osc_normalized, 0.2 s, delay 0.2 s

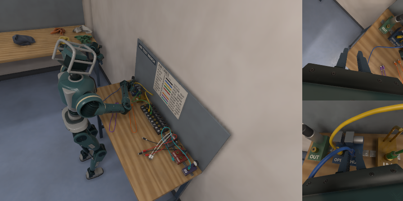R 579 113 76, 68 20 -71, 27 -96 -1, 16. L 333 382 284, 25 14 -96, 47 -89 0, 27. Base. Camera -137 -1104 1344, 44 56 -70, 85 -51 13

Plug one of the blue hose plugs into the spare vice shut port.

[0.000, 0.000, 0.000, 0.000, 0.000, 0.000, 1.00, 0.000, 0.000, 0.000, 0.000, 0.000, 0.000, 0.51, 0.000, 0.000, 0.000]
